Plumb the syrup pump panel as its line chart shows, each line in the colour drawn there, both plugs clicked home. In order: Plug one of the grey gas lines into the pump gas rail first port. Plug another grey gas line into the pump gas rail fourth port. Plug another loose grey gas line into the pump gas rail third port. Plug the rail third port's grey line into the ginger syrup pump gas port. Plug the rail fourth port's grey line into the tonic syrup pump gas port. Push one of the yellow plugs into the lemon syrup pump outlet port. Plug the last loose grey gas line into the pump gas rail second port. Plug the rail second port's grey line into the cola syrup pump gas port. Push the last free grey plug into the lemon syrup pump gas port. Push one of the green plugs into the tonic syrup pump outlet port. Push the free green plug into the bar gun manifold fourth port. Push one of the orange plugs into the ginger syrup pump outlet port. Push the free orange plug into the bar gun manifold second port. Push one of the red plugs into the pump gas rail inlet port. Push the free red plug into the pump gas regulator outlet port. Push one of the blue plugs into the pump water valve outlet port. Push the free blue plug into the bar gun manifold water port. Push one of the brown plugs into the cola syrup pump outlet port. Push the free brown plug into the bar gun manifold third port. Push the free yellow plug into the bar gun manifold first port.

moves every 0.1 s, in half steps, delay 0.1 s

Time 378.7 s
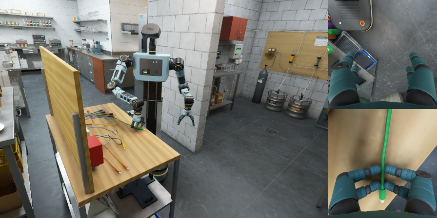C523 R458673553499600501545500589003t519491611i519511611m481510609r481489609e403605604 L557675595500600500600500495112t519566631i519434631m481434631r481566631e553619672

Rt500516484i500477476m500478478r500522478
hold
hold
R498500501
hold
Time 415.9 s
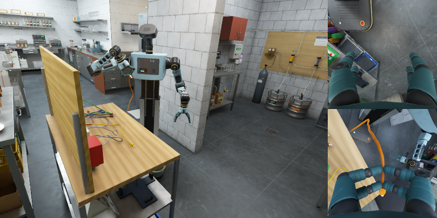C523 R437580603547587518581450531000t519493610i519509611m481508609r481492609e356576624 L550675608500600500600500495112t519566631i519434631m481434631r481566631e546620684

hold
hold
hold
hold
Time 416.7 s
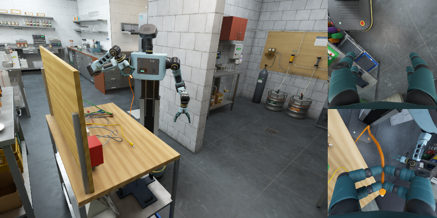C523 R437580603547587518581450531000t519493610i519509611m481508609r481492609e356576624 L550675608500600500600500495112t519566631i519434631m481434631r481566631e546620684

hold
R501488502501500496500
R504476501502500492500
R507454498505500487500
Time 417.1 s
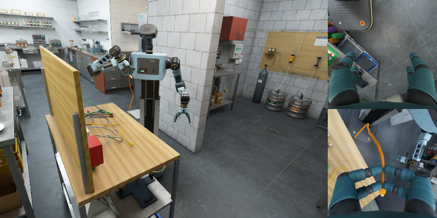C523 R437579603547586518581450530000t519493610i519509611m481508609r481492609e356576624 L550675608500600500600500495112t519566631i519434631m481434631r481566631e546620684

R509438496507500481500
R512424495510500478500
R514422495510502476500
R514420495510502476500
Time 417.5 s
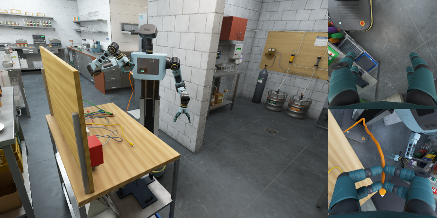C523 R438570602555581521576441528000t519493610i519509611m481508609r481492609e358574622 L550675608500600500600500495112t519566631i519434631m481434631r481566631e546620684

R514420495508502475500
R511422488508500475500
R509426480508500477500
R503442462507500481500
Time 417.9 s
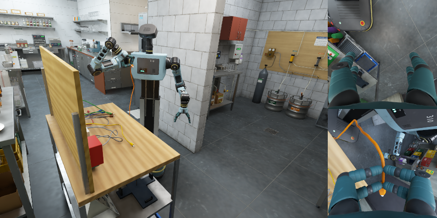C523 R441557601566572524567430525000t519493610i519509611m481508609r481492609e361572618 L550675608500600500600500495112t519566631i519434631m481434631r481566631e546620684

R495462445505500487500
R490482432
R485494424
R484500422
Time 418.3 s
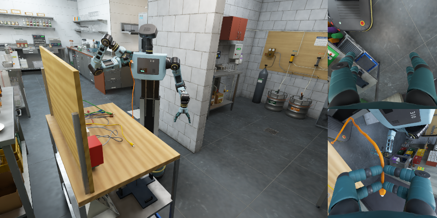C523 R440549593571565527561424522000t519493610i519509611m481508609r481492609e365570614 L550675608500600500600500495112t519566631i519434631m481434631r481566631e546620684

R484504422e514476485
R484504422e509464488
R483504424e512462486
R483502432e513468489
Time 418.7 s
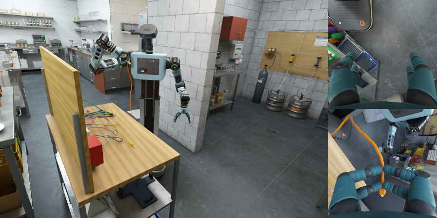C523 R438549579572564528560423522000t519493610i519509611m481508609r481492609e368567611 L550675608500600500600500495112t519566631i519434631m481434631r481566631e546620684

R487502443e513470489
R489502458e510478492
R493502469e510486494
Re505488495
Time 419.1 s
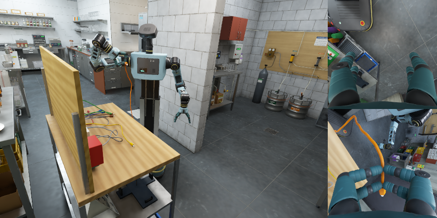C523 R436550569572564527560423522000t519493610i519509611m481508609r481492609e370561608 L550675608500600500600500495112t519566631i519434631m481434631r481566631e546620684

R498500493
hold
hold
hold
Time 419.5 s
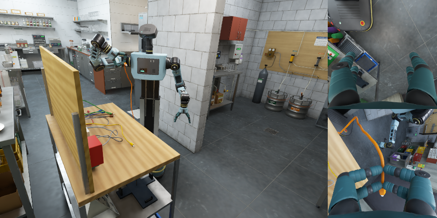C523 R435550566572564527561423522000t519493610i519509611m481508609r481492609e371560608 L550675608500600500600500495112t519566631i519434631m481434631r481566631e546620685

hold
hold
hold
R499492498
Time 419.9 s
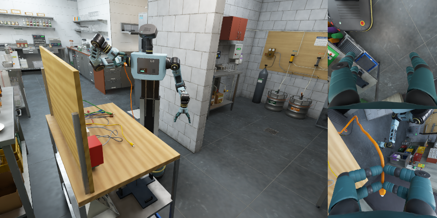C523 R435550566572564526561424522000t519493610i519509611m481508609r481492609e371560608 L550675608500600500600500495112t519566631i519434631m481434631r481566631e546620684

R496484491
R492470482e519470488
R491460471e523452489
R488452466e532446487
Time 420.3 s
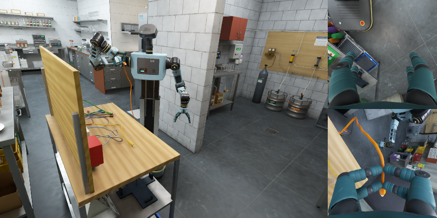C523 R434548565572564527561424522000t519493610i519509611m481508609r481492609e372558607 L550675608500600500600500495112t519566631i519434631m481434631r481566631e546620684

R486450464e538440487
R487456468e537446490
R490464475e530446495
R492472482e525454498
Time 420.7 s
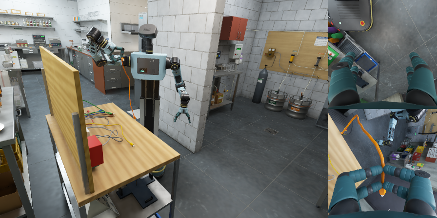C523 R432541559572564527560423522000t519493610i519509611m481508609r481492609e378549605 L550675608500600500600500495112t519566631i519434631m481434631r481566631e546620684

R495478488498502500500e516464500
R497484495
hold
hold
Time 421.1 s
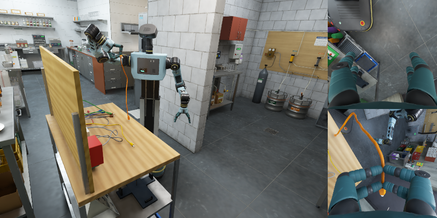C523 R431536555572564526560423522000t519493610i519509611m481508609r481492609e381542605 L550675608500600500600500495112t519566631i519434631m481434631r481566631e546620685

hold
hold
hold
hold
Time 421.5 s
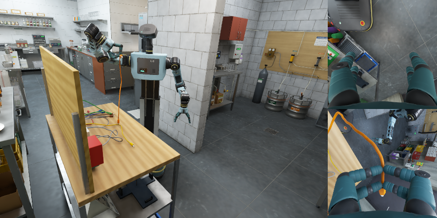C523 R431536555572564526560423522000t519493610i519509611m481508609r481492609e381542605 L550675608500600500600500495112t519566631i519434631m481434631r481566631e546620685

R499500504
hold
hold
hold
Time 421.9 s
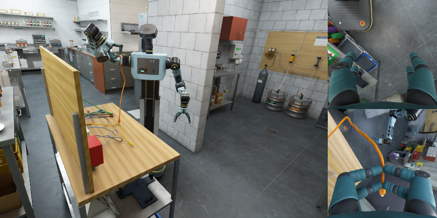C523 R431536555572564526560423522000t519493610i519509611m481508609r481492609e381542605 L550675608500600500600500495112t519566631i519434631m481434631r481566631e546620685

R501500504
hold
hold
hold
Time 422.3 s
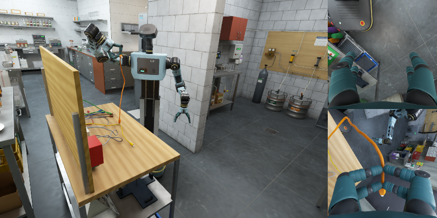C523 R431536555572564526560423522000t519493610i519509611m481508609r481492609e381542605 L550675608500600500600500495112t519566631i519434631m481434631r481566631e546620685

hold
hold
hold
B501501500
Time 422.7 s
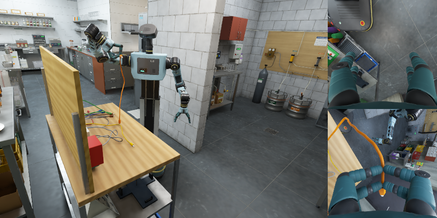C523 R431536555572564526560423522000t519493610i519509611m481508609r481492609e381542605 L550675608500600500600500495112t519566631i519434631m481434631r481566631e546620685

B502502500
B503502500
B504503500
B506504500
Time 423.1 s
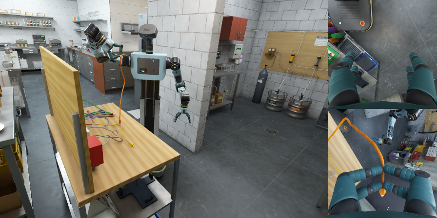C523 R431536555572564526560423522000t519493610i519509611m481508609r481492609e381542604 L551675607500600500600500495112t519566631i519434631m481434631r481566631e547620684

B507505500
B507506500
B507507500
B508507500
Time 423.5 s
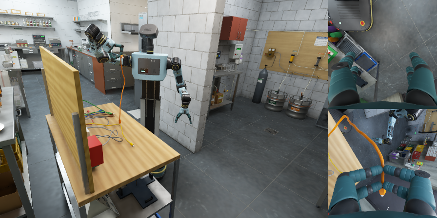C523 R433536552572564526560423522000t519493610i519509611m481508609r481492609e383542601 L552675605500600500600500495112t519566631i519434631m481434631r481566631e549620681

B509506500
B509506500
B508506500
B507506500
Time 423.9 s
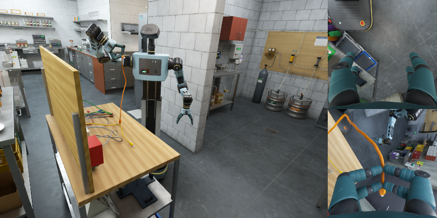C523 R436536548572564526560423522000t519493610i519509611m481508609r481492609e386542598 L555675601500600500600500495112t519566631i519434631m481434631r481566631e551620677

B507506500
B506505500
B505504500
B504504500
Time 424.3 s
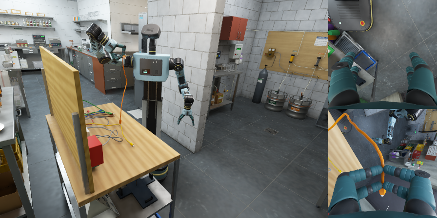C523 R438536545572564526560423522000t519493610i519509611m481508609r481492609e388542595 L557675598500600500600500495112t519566631i519434631m481434631r481566631e554620674

B504503500
hold
hold
B501501500
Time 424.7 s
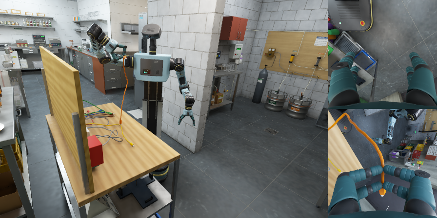C523 R440536544572564526560423522000t519493610i519509611m481508609r481492609e389542593 L559675596500600500600500495112t519566631i519434631m481434631r481566631e555620673

B502502500
B503503500
B504503500
B506504500
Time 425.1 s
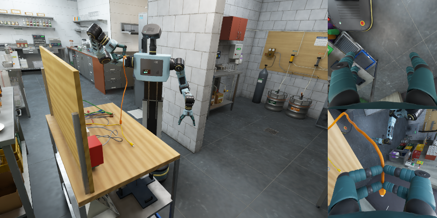C523 R439536543572564526560423522000t519493610i519509611m481508609r481492609e390542592 L559675596500600500600500495112t519566631i519434631m481434631r481566631e555620672

B507505500
B507506500
B507506500
R501498504 B508507500
